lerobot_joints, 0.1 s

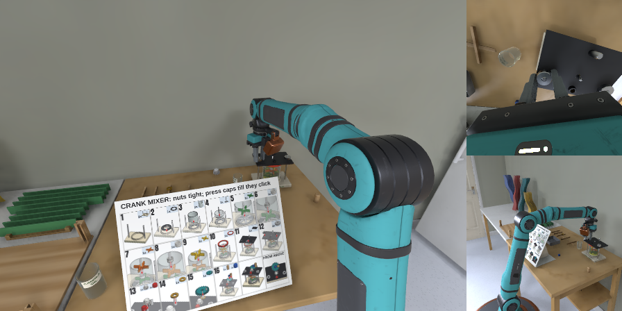R joints -16 13 86 0 81 158, 765 195 943, 0 0 -100, 61 -79 0, 28. Base. Camera -66 252 1393, 88 6 -47, 7 -100 -1
{"j1.pos": -15.5, "j2.pos": 13.0, "j3.pos": 85.8, "j4.pos": 0.0, "j5.pos": 80.8, "j6.pos": 157.6, "grip.pos": 26, "forward.pos": 0.0, "left.pos": 0.0, "turn_left.pos": 0.0}

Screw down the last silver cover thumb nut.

{"j1.pos": -15.5, "j2.pos": 13.0, "j3.pos": 85.8, "j4.pos": 0.0, "j5.pos": 80.8, "j6.pos": 157.6, "grip.pos": 0, "forward.pos": 0.0, "left.pos": -0.1, "turn_left.pos": 0.0}
